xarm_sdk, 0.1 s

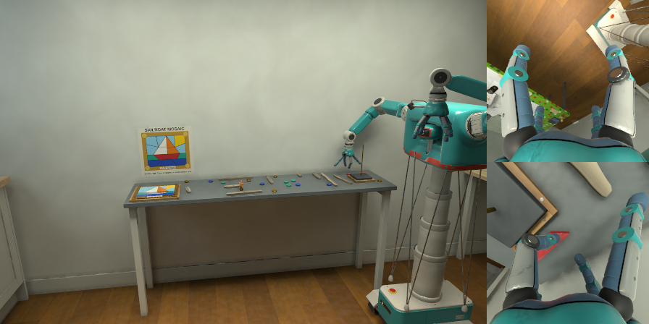R 255 -614 70, 0 -1 -100, 7 -100 1, 36, tips 0 -25 123, 93 0 111, 0 25 123, -96 0 109. L 388 429 485, 0 0 -100, 0 -100 0, 126, tips 0 73 123, 73 0 123, 0 -73 123, -73 0 123. Base. Camera 1248 1615 738, -11 -96 -26, -99 12 -2
right.set_servo_cartesian([255.1, -613.6, 70.0, 179.5, 0.0, 4.2])
right.set_gripper_position(241)
right.move_thumb(0.0, -24.7, 123.0)
right.move_index(93.2, 0.0, 111.2)
right.move_middle(0.0, 24.6, 122.8)
right.move_ring(-96.2, 0.0, 108.6)
left.set_servo_cartesian([387.9, 428.7, 485.1, 180.0, 0.0, 0.0])
left.set_gripper_position(850)
left.move_thumb(0.0, 72.7, 123.1)
left.move_index(72.8, 0.0, 123.1)
left.move_middle(0.0, -72.8, 123.1)
left.move_ring(-72.8, 0.0, 123.1)
base.move(0.0, 0.0, 0.0)

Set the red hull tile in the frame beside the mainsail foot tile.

right.set_servo_cartesian([255.9, -613.7, 69.8, 179.5, 0.1, 4.2])
right.set_gripper_position(244)
right.move_index(96.0, 0.0, 108.5)
right.move_middle(0.0, 24.7, 122.8)
right.move_ring(-96.4, 0.0, 108.5)
left.set_servo_cartesian([389.0, 428.8, 484.8, 180.0, 0.0, 0.0])
base.move(-33.4, 0.0, 0.0)
